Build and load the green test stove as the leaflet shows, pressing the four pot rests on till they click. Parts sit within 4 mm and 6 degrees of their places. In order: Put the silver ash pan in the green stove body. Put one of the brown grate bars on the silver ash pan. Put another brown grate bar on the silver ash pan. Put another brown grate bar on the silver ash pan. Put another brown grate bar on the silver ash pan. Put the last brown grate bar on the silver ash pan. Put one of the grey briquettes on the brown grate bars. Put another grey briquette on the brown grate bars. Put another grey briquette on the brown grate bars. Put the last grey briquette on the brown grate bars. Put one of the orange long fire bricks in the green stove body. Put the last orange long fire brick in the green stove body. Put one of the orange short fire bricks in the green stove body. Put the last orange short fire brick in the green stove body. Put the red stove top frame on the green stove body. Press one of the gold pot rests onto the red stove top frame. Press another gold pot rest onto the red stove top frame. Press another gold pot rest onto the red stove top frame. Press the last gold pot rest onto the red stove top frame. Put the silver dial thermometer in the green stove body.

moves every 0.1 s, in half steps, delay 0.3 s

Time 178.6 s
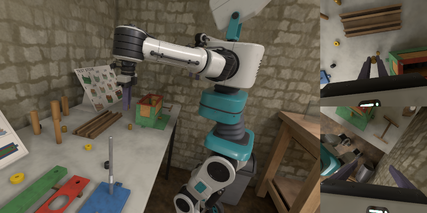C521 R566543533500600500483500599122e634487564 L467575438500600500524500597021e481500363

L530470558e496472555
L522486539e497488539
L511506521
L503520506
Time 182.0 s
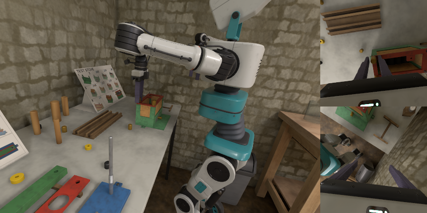C521 R566543533500600500483500599122e634487564 L478572458500600500523500597034e477496384

L500450500
L498442498
L491450495
L468472486500500502500
L444498476501500504500
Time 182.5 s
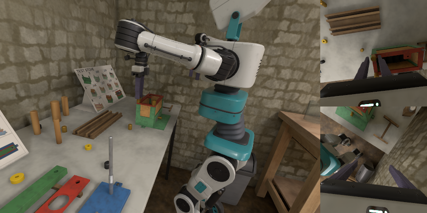C521 R566543533500600500483500599122e634487564 L478565458500600500523500597034e477494383

L424518464501500506500
L414530460501500508503
L407532459501500510500e504512469
L405532459501500510500
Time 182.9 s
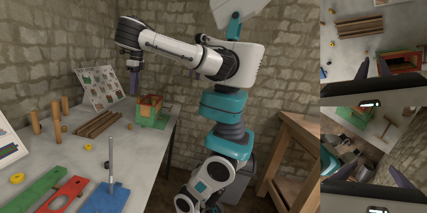C521 R566543533500600500483500599122e634487564 L469561454498600501523500597034e478492380

L405532457501500510500
L407534457501500510500
L405532457503498510500
L405530459503500510500
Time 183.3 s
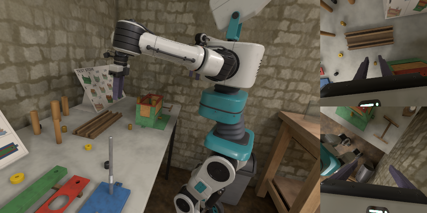C521 R566543533500600500483500599122e634487564 L449568445492600502524500597037e479496373

L407530459502500512500
L407532459502500512503
L407532459501500510500
L405530459501500510500
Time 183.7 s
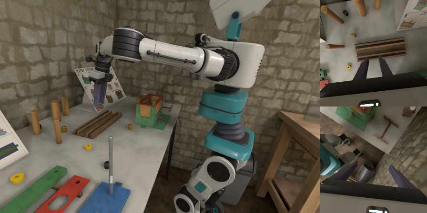C521 R566543533500600500483500599122e634487564 L428575436485599504523500597037e479501370

L405530459501500510500
L410532462503500510500
L431538471503500510500
L453546482
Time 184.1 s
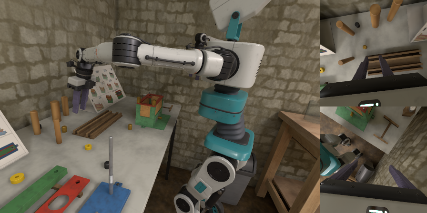C521 R566543533500600500483500599122e634487564 L407582426479598505523500597040e478505373

L477546495501500504500
L492542501
L498524500
hold
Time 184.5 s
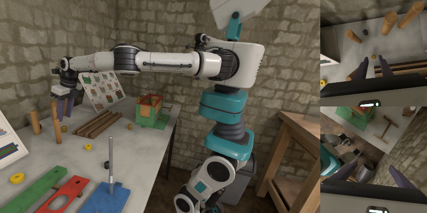C521 R566543533500600500483500599122e634487564 L394591420474596506523500597040e476512380

L502500502
hold
hold
L500522500
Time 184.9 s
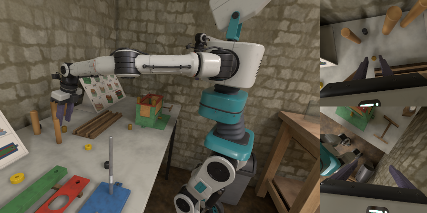C521 R566543533500600500483500599122e634487564 L393596420473596506523500597040e476515382

L500544500
L500550500
L500540500
L500524500
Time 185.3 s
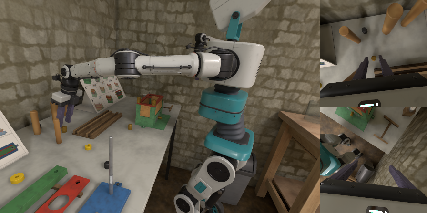C521 R566543533500600500483500599122e634487564 L394599420473596506523500597040e476516382

hold
L500500500
L500500500500500500460
hold
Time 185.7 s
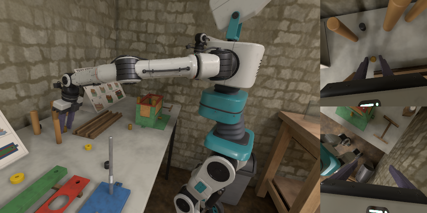C521 R566543533500600500483500599122e634487564 L394606420473596506523500597040e477520385

hold
hold
hold
hold
hold
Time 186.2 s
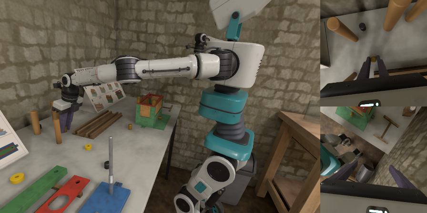C521 R566543533500600500483500599122e634487564 L394606420473596506523500597021e477521385

hold
L500476500
L502456502
L514448512e499462476
L530456526e500458474
L549462546e502464473
